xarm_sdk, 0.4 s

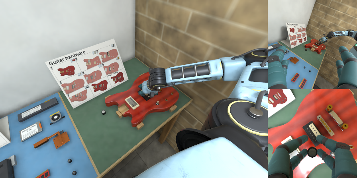R 423 -377 125, 42 -18 -89, -55 -83 -9, 17, tips 18 -17 131, 19 16 131, -19 18 131, -19 -18 131. L 352 363 359, 36 -92 -14, -85 -38 37, 112, tips 19 66 131, 19 -66 131, -19 -66 131, -19 66 131. Base. Head -38 49. Camera 113 -47 660, 52 -40 -75, -61 -79 0
right.set_servo_cartesian([423.2, -377.4, 124.7, -174.3, -26.4, -36.2])
right.set_gripper_position(129)
right.move_thumb(18.5, -16.8, 131.2)
right.move_index(18.6, 16.3, 131.1)
right.move_middle(-18.6, 17.7, 131.1)
right.move_ring(-18.6, -18.1, 131.0)
left.set_servo_cartesian([351.7, 362.7, 359.5, 110.5, -66.7, 2.1])
left.set_gripper_position(850)
left.move_thumb(18.6, 66.1, 131.0)
left.move_index(18.6, -66.1, 131.0)
left.move_middle(-18.6, -66.1, 131.0)
left.move_ring(-18.6, 66.1, 131.0)
base.move(0.0, 0.0, 0.0)
head.move(-37.6, 48.9)

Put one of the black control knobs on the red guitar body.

right.set_servo_cartesian([364.1, -468.0, 108.7, -180.1, -26.4, -61.1])
right.set_gripper_position(131)
right.move_thumb(18.5, -16.9, 131.2)
right.move_index(18.6, 16.6, 130.8)
right.move_middle(-18.6, 8.7, 128.1)
right.move_ring(-18.6, -8.0, 128.0)
left.set_servo_cartesian([351.9, 362.9, 359.3, 110.5, -66.7, 2.1])
base.move(-0.1, 0.0, 0.0)
